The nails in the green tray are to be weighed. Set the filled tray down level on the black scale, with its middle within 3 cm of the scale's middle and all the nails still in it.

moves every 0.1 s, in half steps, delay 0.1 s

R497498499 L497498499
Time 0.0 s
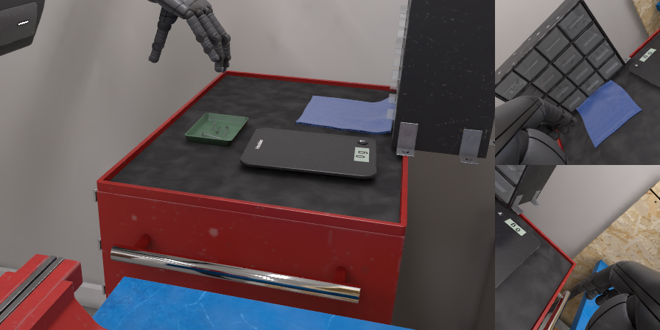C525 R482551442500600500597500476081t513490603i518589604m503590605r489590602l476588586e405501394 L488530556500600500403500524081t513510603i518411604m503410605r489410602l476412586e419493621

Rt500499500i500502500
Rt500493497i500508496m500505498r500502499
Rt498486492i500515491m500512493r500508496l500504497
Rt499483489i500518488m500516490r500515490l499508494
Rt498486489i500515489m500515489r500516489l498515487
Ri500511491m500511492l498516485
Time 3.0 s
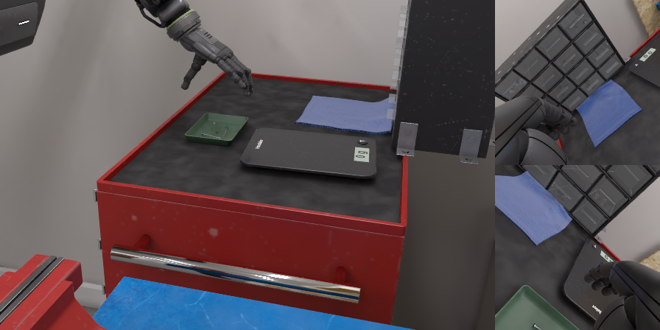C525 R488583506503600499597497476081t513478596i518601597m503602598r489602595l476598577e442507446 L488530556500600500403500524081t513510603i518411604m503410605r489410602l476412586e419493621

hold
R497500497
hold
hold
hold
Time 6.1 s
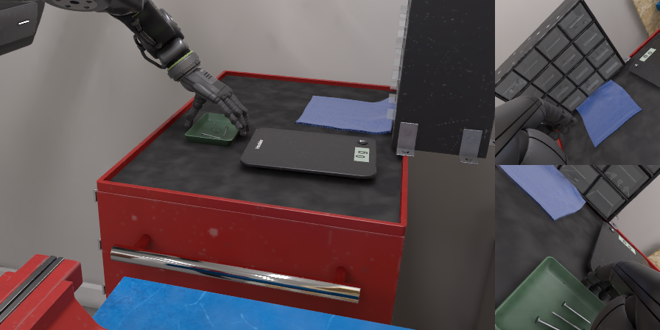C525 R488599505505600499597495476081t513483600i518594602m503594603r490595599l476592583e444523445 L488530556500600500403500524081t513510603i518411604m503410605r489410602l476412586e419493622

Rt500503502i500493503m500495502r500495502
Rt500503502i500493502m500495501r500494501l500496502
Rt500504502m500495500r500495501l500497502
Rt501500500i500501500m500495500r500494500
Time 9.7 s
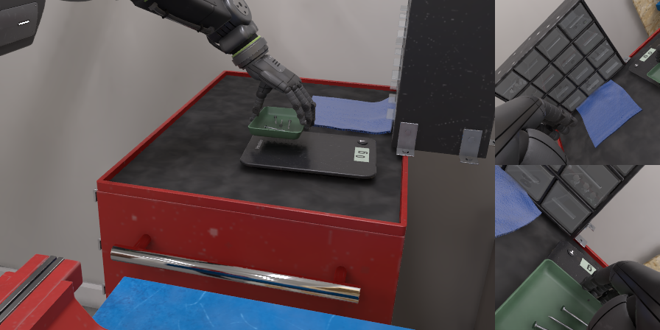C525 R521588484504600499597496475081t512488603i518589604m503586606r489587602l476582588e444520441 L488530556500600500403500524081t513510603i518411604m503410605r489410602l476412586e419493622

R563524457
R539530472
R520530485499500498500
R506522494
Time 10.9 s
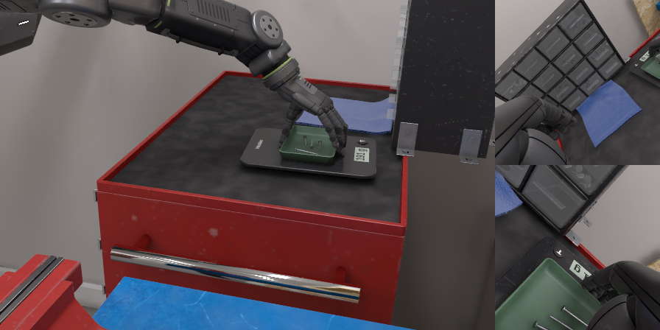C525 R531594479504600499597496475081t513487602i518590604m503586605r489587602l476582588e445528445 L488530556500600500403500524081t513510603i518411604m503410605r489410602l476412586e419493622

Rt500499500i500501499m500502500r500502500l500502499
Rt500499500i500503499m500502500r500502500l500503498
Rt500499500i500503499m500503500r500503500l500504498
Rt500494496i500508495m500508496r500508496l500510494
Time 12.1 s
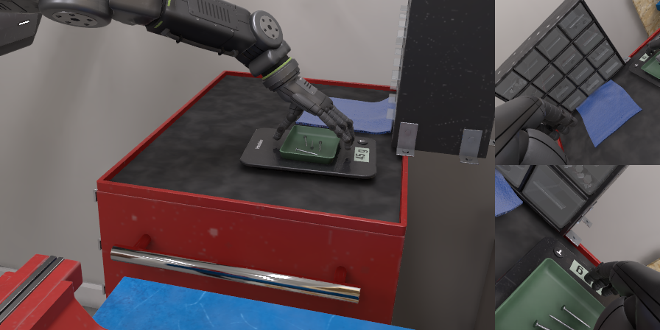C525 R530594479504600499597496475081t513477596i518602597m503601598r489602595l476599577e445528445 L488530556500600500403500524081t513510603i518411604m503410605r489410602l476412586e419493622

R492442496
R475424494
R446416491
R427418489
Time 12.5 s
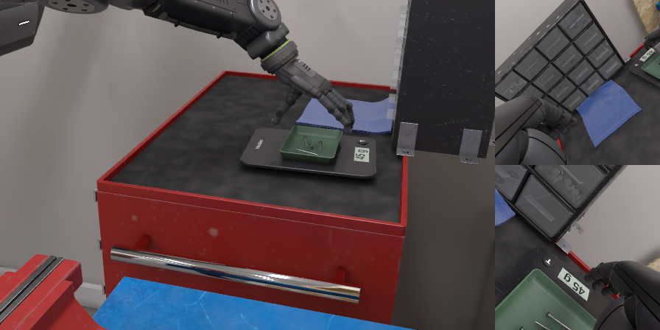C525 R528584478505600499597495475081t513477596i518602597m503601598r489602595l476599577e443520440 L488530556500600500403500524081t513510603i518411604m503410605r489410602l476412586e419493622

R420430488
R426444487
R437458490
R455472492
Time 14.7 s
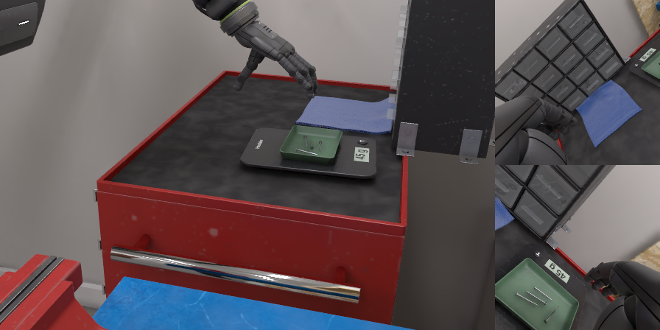C525 R513572476504600499597496475081t513477596i518602597m503601598r489602595l476599577e438508429 L488530556500600500403500524081t513510603i518411604m503410605r489410602l476412586e419493622

done
